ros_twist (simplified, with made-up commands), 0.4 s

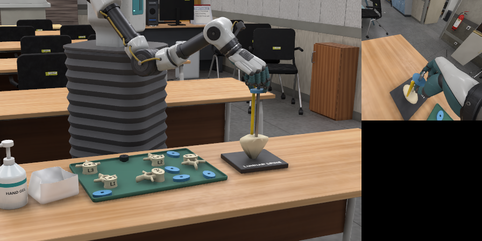R 638 -234 259, 10 34 -94, 96 -26 1, 20, tips 16 22 125, 15 70 126, 6 44 68, -10 41 61, -21 40 55. Base. Camera 1070 -1768 575, -40 88 -26, 91 42 1

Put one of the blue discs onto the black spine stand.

twist: {linear: {x: -0.001, y: 0.000, z: -0.191}, angular: {x: 0.00, y: 0.00, z: 0.00}}
gripper: {position: 0.005}
thumb: {thumb_x: 0.000, thumb_y: 0.000, thumb_z: 0.000}
index: {index_x: 0.000, index_y: 0.000, index_z: 0.000}
middle: {middle_x: 0.000, middle_y: 0.000, middle_z: 0.000}
ring: {ring_x: 0.000, ring_y: 0.000, ring_z: 0.000}
little: {little_x: 0.000, little_y: 0.000, little_z: 0.000}
cmd_vel: {linear: {x: 0.000, y: 0.000}, angular: {z: 0.000}}
